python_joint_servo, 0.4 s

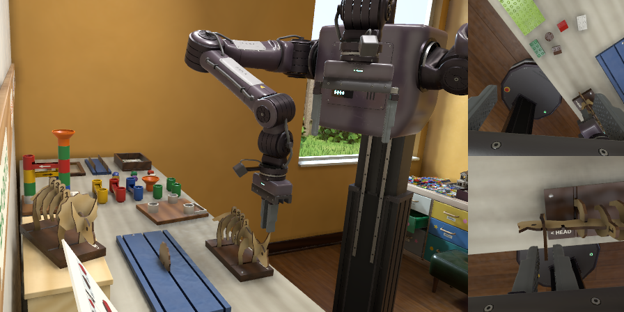R joints 92 24 -118 115 -65 -10 18, 347 -75 138, 0 0 -100, -33 -94 0, 15. L joints 150 28 -137 113 -59 42 -165, 442 159 413, 0 0 -100, 50 -87 0, 110. Torso joints 792. Camera 1110 506 512, -71 -67 -21, -69 72 7
right.servo_j([1.600, 0.422, -2.056, 2.011, -1.129, -0.170, 0.314])
right.gripper.move(0.015)
left.servo_j([2.618, 0.487, -2.386, 1.981, -1.032, 0.732, -2.879])
left.gripper.move(0.110)
torso.move(0.792)

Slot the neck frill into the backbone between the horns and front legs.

right.servo_j([1.639, 0.501, -1.998, 2.039, -1.192, -0.118, 0.501])
left.servo_j([2.618, 0.486, -2.386, 1.980, -1.032, 0.732, -2.879])
